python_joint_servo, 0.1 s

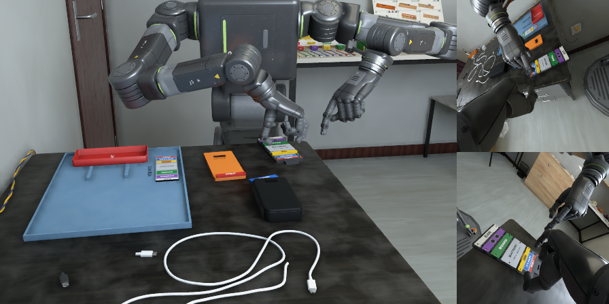R joints 77 13 -69 92 88 -74 -36, 427 94 786, 0 0 -100, -30 95 0, 37, tips 15 11 114, 15 83 115, 6 43 74, -10 41 66, -22 39 59. L joints 57 78 -47 130 89 -65 -10, 382 251 815, -6 8 -99, -53 84 10, 0, tips 33 -77 94, 29 -110 121, 6 -41 64, -10 -37 59, -22 -37 55. Torso joints 169. Base. Camera 1502 32 1161, -94 -6 -35, -6 100 -1
right.servo_j([1.340, 0.223, -1.212, 1.603, 1.532, -1.290, -0.628])
right.gripper.move(0.037)
right.move_thumb(0.015, 0.011, 0.114)
right.move_index(0.015, 0.083, 0.115)
right.move_middle(0.006, 0.043, 0.074)
right.move_ring(-0.010, 0.041, 0.066)
right.move_little(-0.022, 0.039, 0.059)
left.servo_j([1.003, 1.354, -0.814, 2.261, 1.562, -1.141, -0.178])
left.gripper.move(0.000)
left.move_thumb(0.033, -0.077, 0.094)
left.move_index(0.029, -0.110, 0.121)
left.move_middle(0.006, -0.041, 0.064)
left.move_ring(-0.010, -0.037, 0.059)
left.move_little(-0.022, -0.037, 0.055)
torso.move(0.169)
base.move(0.000, 0.000, 0.000)

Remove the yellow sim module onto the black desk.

right.servo_j([1.322, 0.221, -1.226, 1.619, 1.511, -1.275, -0.614])
right.gripper.move(0.038)
right.move_little(-0.021, 0.039, 0.059)
left.servo_j([1.003, 1.352, -0.815, 2.258, 1.563, -1.145, -0.187])
left.move_thumb(0.033, -0.078, 0.094)
left.move_middle(0.006, -0.040, 0.065)
left.move_little(-0.022, -0.038, 0.055)
